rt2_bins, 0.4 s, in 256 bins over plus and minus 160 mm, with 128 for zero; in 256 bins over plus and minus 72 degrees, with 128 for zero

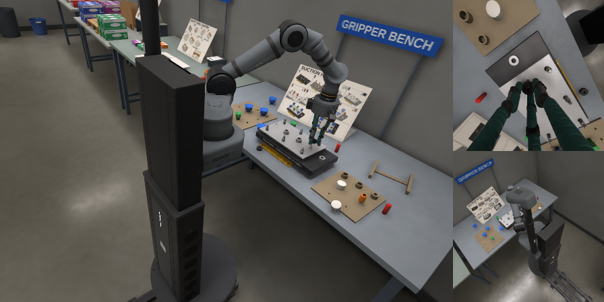R 531 -116 121, 0 0 -100, -99 -12 0, 27. Base. Camera -408 -629 748, 53 61 -59, 79 -60 8

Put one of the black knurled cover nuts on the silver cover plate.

0 128 128 121 128 128 128 212 128 128 128
